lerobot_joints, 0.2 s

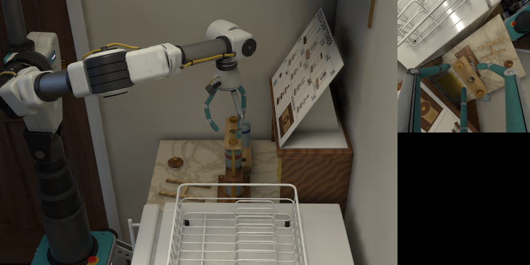R joints 121 29 -117 76 -65 80 104, 626 -109 300, 6 2 -100, -43 90 -1, 77, tips 0 -45 200, 39 22 200, -38 22 200. Torso joints 323. Base. Camera 648 -1399 1134, -8 83 -55, 100 6 -4
{"j1.pos": 120.7, "j2.pos": 29.3, "j3.pos": -117.5, "j4.pos": 76.1, "j5.pos": -65.3, "j6.pos": 80.4, "j7.pos": 104.2, "grip.pos": 44, "thumb_x.pos": 0.0, "thumb_y.pos": -45.2, "thumb_z.pos": 199.7, "index_x.pos": 38.9, "index_y.pos": 22.3, "index_z.pos": 199.8, "middle_x.pos": -38.4, "middle_y.pos": 22.2, "middle_z.pos": 199.6, "t1.pos": 322.5, "forward.pos": 0.0, "left.pos": 0.0, "turn_left.pos": 0.0}

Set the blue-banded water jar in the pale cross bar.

{"j1.pos": 122.5, "j2.pos": 31.5, "j3.pos": -114.6, "j4.pos": 87.5, "j5.pos": -71.9, "j6.pos": 72.4, "j7.pos": 98.7, "grip.pos": 50, "thumb_x.pos": 0.0, "thumb_y.pos": -49.8, "thumb_z.pos": 199.7, "index_x.pos": 42.8, "index_y.pos": 24.5, "index_z.pos": 199.9, "middle_x.pos": -42.5, "middle_y.pos": 24.6, "middle_z.pos": 199.7, "t1.pos": 322.5, "forward.pos": -0.1, "left.pos": -0.1, "turn_left.pos": 0.0}
